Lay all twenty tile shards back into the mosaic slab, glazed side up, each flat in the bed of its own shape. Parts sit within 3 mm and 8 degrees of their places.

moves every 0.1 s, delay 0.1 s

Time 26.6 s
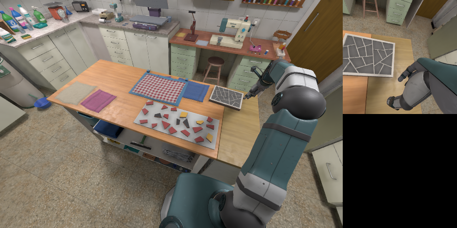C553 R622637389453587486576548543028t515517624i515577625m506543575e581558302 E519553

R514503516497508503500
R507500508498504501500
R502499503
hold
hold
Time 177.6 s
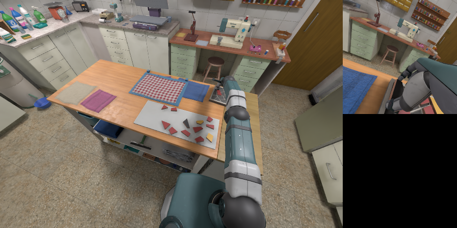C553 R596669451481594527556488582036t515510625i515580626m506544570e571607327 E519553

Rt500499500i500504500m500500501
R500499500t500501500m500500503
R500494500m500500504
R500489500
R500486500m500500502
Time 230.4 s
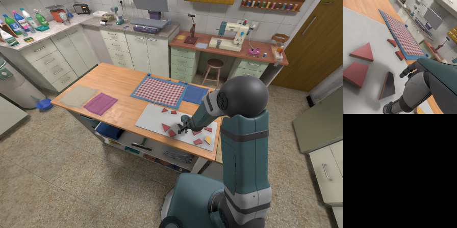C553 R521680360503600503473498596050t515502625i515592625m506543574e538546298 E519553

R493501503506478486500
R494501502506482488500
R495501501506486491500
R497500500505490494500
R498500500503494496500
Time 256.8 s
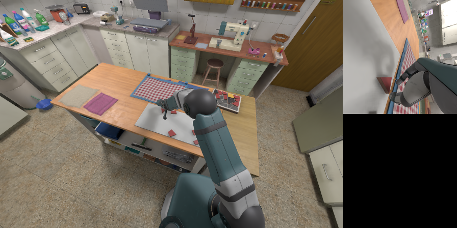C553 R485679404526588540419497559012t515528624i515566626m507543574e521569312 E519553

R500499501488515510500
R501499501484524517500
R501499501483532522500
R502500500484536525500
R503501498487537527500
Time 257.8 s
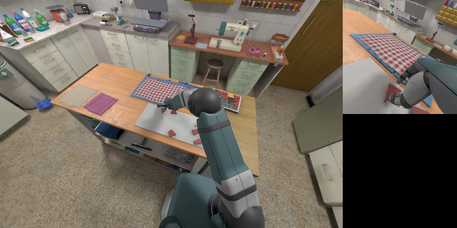C553 R485680401462592508511497599018t515524624i515570626m507543574e525568313 E519553

R502502496505513518500
R501501498503507510500
hold
hold
hold
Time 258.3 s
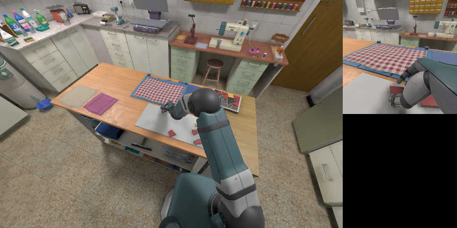C553 R485680400440577524534497594018t515524624i515570626m507543574e525569314 E519553

R492502504500498499500
R486504507
R488508505499498499500
R495511502499498498500
R501507499498495493500
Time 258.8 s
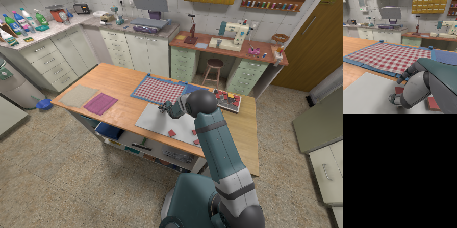C553 R480682402441578522532498595018t515524624i515570626m507543574e523572315 E519553

R503501497497491487500
R502498497496485480500
R500498498496479475500
R499498498499475474500
R500498497501472475500
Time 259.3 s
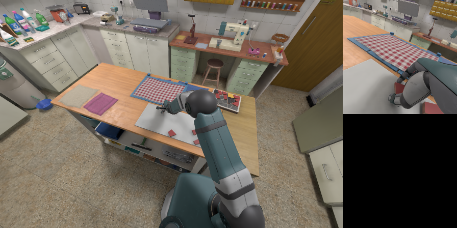C553 R481684400462592506509497600017t516524624i515570626m507543574e523571315 E519553

R500499497503471476500
R500499496506470477500
R501500496509470478500
R502500495511471480500
R503500496512473482500
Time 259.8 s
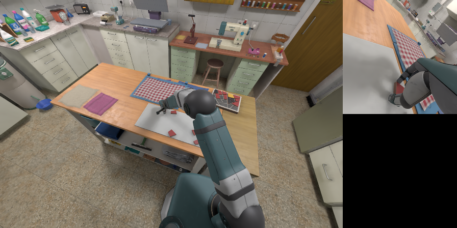C553 R483684398504600506454497589018t515524624i515570626m507543574e521570313 E519553

R503501496513476484500
R502501497512481487500
R501500498508488492500
R500499499502497498500
R500497500497504502500
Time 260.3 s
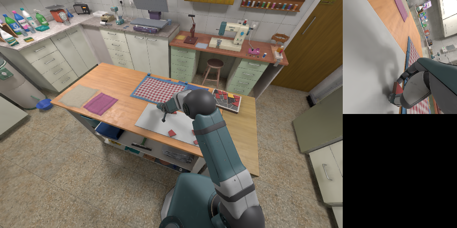C553 R485684398523592532423497564018t515524624i515570626m507543574e520568312 E519553

R500490501497504503500
R500485501498502502500
R500489500
hold
R500500500500500500500
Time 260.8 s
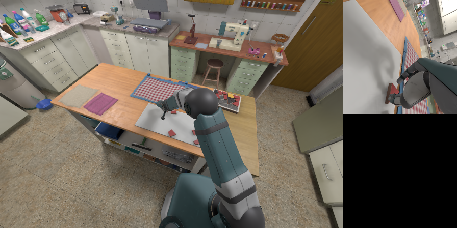C553 R485679398522593528426498567018t515524624i515570626m507543574e521566311 E519553

hold
R501499500500501501500
R502499501496506504500
R504500502492513508500
R506500504490520513500
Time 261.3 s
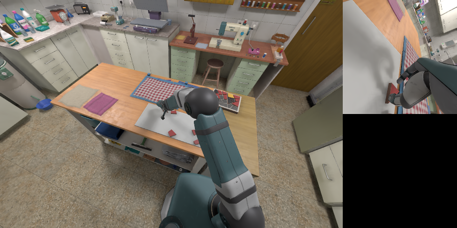C553 R485679398521595525429497570018t515524624i515570626m507543574e522566311 E519553

R508500504489526517500
R510500503489530520500
R511500503491532521500
R510501502494529521500
R509501501496525519500
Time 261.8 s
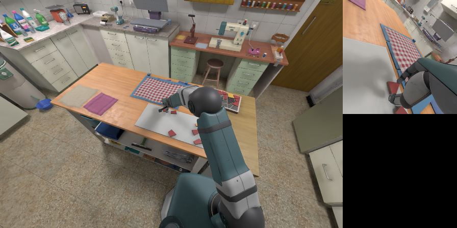C553 R488680398499600503466497594018t515524624i515570626m507543574e525566312 E519553

R507501500498519515500
R506501500499513510500
R504500500500507505500
hold
R500500500500500500500
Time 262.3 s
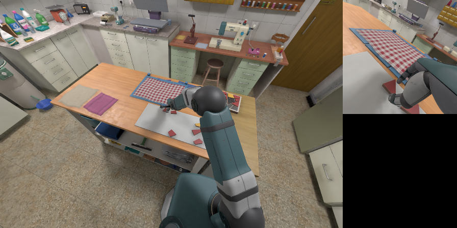C553 R491680399471596503504498600018t515524624i515570626m507543574e527566312 E519553

hold
R500501500500500500500
R502503501500501501500
R503506502500503502500
R502509502
R500510501500500500500
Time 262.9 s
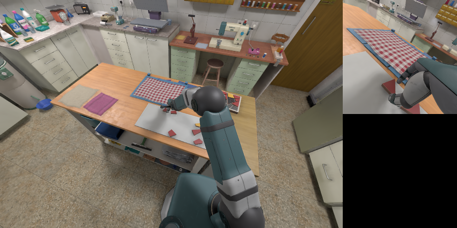C553 R491681399470595504506498600018t515524624i515570626m507543574e527567313 E519553

R498506503500495496500
R496501505501489491500
R495499505501482485500
R494499504502477482500
R495499503504476482500
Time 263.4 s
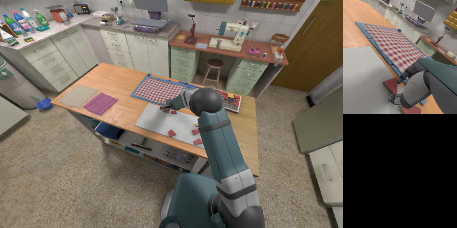C553 R491684401482598501490497599018t515524624i515570626m507543574e526570315 E519553

R496499502505478485500
R496500501504483488500
R497500501503489492500
R499499500501497498500
R501496499499504503500
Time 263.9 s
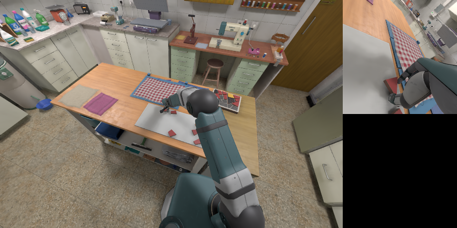C553 R489684403507600506456498590018t515524624i515570626m507543574e524571315 E519553

R501490499
R500486500499502501500
R500489500
hold
hold
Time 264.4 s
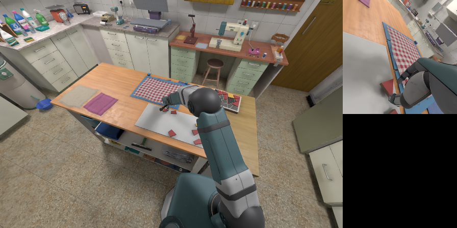C553 R489679402504600504459498591018t515524624i515570626m507543574e525568314 E519553

hold
R498500501500502502500t500489500i500510500
R496500501499504503500
R495501501498506504500t500492500i500508500
R494502502498507505500
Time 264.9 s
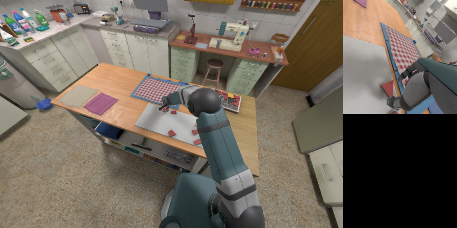C553 R488679403501600503463498593031t515515624i515578626m507543574e524569314 E519553

R494502502498506505500
R495501501499505504500
hold
hold
hold
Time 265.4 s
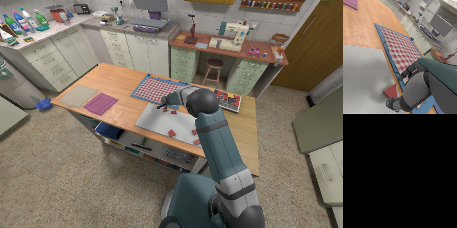C553 R486680403495600501471498596033t515513624i515580626m507543574e524570314 E519553

R499502501500498499500t500506500i500495500
R498505502501497498500
R498509501501497498500t500505500i500495500
R500510500t500504500i500494500
R500507500t500504500i500494500
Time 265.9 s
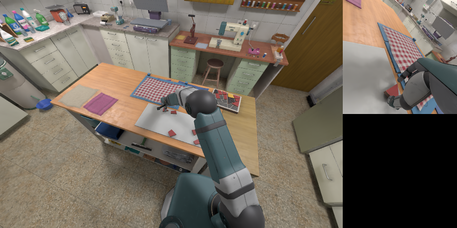C553 R485683404497600502468498595025t515519624i515574626m507543574e523572315 E519553

Ri500494500
Rt500502500i500496499
Rt500503500i500496499m500500498
Rt500504499m500500497
R501499500m500500497
R501491500m500500497
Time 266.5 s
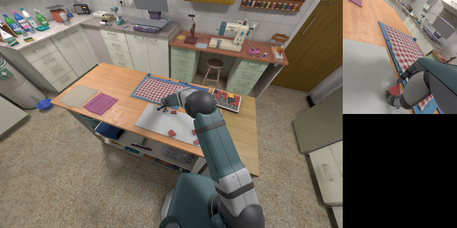C553 R485684404497600502468497595022t515520624i515571626m507543572e523573316 E519553

R500484500
R500487500
hold
hold
hold
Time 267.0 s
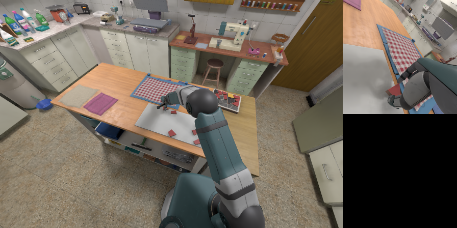C553 R485679404497600502468497595022t515520624i515571626m507543569e523570314 E519553

R507491500500501500500
R516483502500503500500
R531479505500506500500
R544480507499508500500
R555484509499509500500
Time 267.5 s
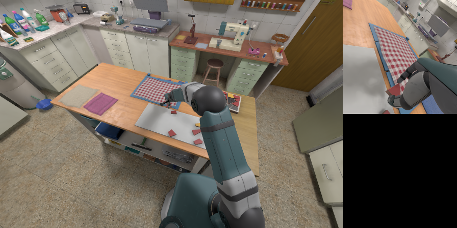C553 R495673405497600502474497596022t515520624i515571626m507543569e527566313 E519553

R560488510500510500500
R562493510500510500500
R563496510500511500500
R563498511500511500500
R563499511500511500500
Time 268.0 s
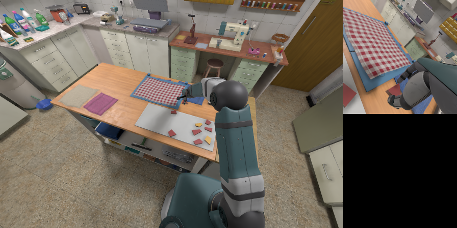C553 R527668410497600502493498600022t515520624i515571626m507543569e540561312 E519553

R564500510500510500500
R564500510500510499500
R564502510500510500500
R564503510500510500500
R562505509500510500500
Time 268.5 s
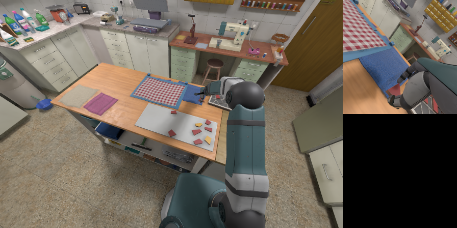C553 R560668416497600502513498599022t515520624i515571626m507543569e554564315 E519553

R560509509500509500500
R553512508501508500500
R545513507501507500500
R532513504
R520512502500502499500
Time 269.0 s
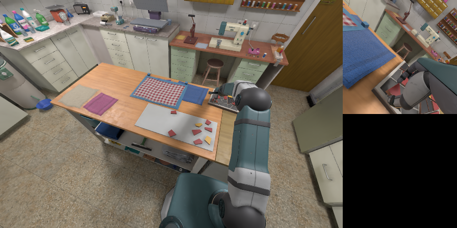C553 R587674420497600503528498596022t515520624i515571626m507543569e566573318 E519553

R510507501
R503502500
hold
hold
R501505500500501500500t500502500m500500499
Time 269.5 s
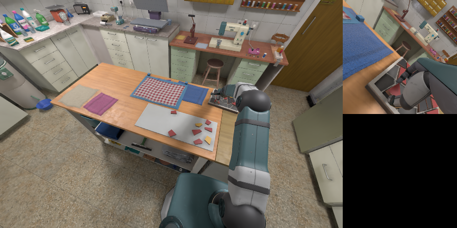C553 R591677421498600503529498596022t515520624i515571626m507543569e569576319 E519553

R501510500i501498500
R500508500m499500500
Rt499502500m500500501
Rt500501500
Rm500500502
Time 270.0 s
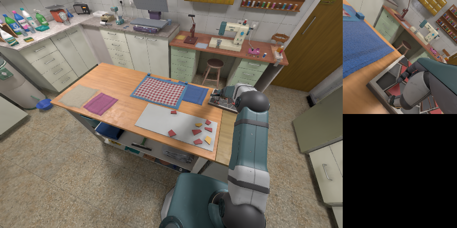C553 R591679421498600503529498596023t515519624i516571626m506543569e569578320 E519553

Ri499499500m500500501
Rt500501500i500499500
Rt500499500i500501500m500500499
Rt500497500i501503500
Rt500496500i501504500
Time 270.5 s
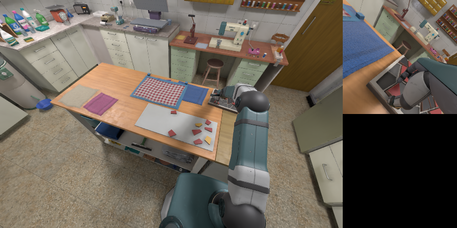C553 R591679421498600503529498596024t515518625i516572626m506543570e569578320 E519553

Rt500499500i500504500m500500501
Rm500500503
Rm500500504
R500499500t500501500i499500500
R500494500
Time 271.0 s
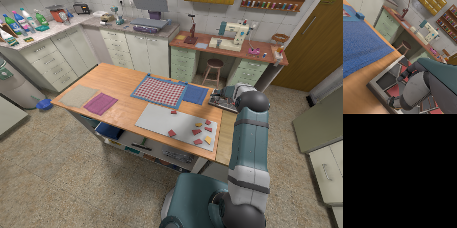C553 R591679421498600503529498596028t515517624i516577626m506543573e569578320 E519553

R500488500m500500501
R500484500
R500484499
R500490500500501500500
R500496500
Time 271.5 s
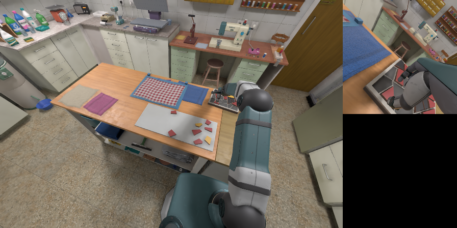C553 R591673421498600503529498596027t515517624i515577626m506543574e569574318 E519553

R500500500500500500500
hold
R498500499t500501500i500497499
R488498496500500501500t501505500i501494499m500500499
R476497493501499502500t500501500i500498500m500501500
R460496489501498502500t500504500i500496500m500500499
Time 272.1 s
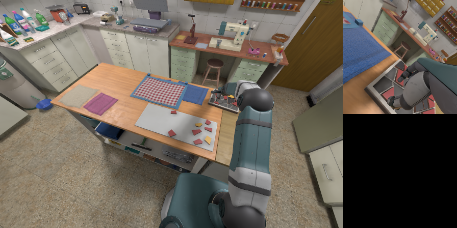C553 R589672420497600503529498596025t515519625i515574625m506543574e568572318 E519553

R448496485501497504500t500500499i500501500m500500501
R440497482501496504500t500500499i500501500
R436498481501496505500t500499500
R435499482501496505500
R435500482501495505500
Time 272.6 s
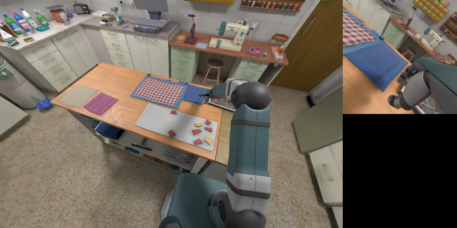C553 R561671412490599505524497597023t515520624i515573625m506543574e556562314 E519553

R435500482501495505500
R435501482501494505500
R435504482500494505500
R437508482500494505500
R443512484501495505500
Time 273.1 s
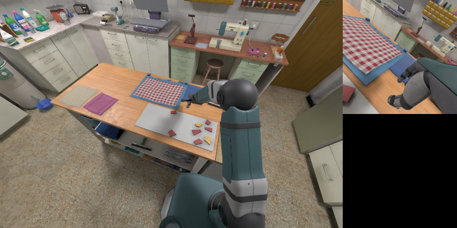C553 R530671403482598506515496599023t515520624i515573625m506543574e543557310 E519553

R453517486500496504500
R467518490500497503500
R480516495500498502500
R490510497
hold
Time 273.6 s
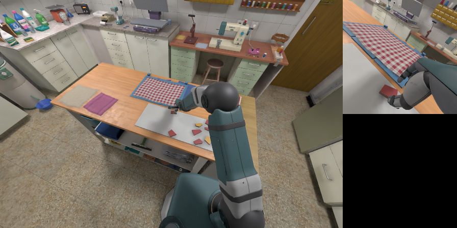C553 R506679396475597505508497600023t515520624i515573625m506543574e533561311 E519553

hold
hold
R499507500t500505500i500495500
R499514500
R500511500t500505500i500495500
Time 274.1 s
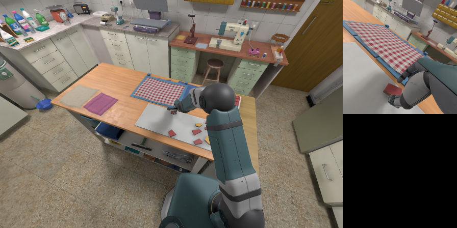C553 R504682396474597505508497600020t515522624i515571626m506543574e532563312 E519553

Rt500504500i500495500
Rt500504500i500495500
Rt500504500i500495500
Rt499500500i500498500
Rt500503499i500496499m500500498
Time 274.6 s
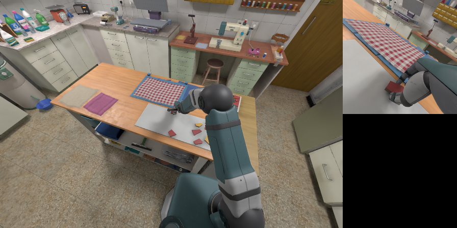C553 R504684396474597505508497600012t515527625i515565626m506543574e532564313 E519553

R499500498500496496500m500500497
R498500497500490492500t500506499i500495499m500500497
R496499495501484487500m500500497
R495499493502479484500m500500497
R495500492503477483500t500504499i501495499
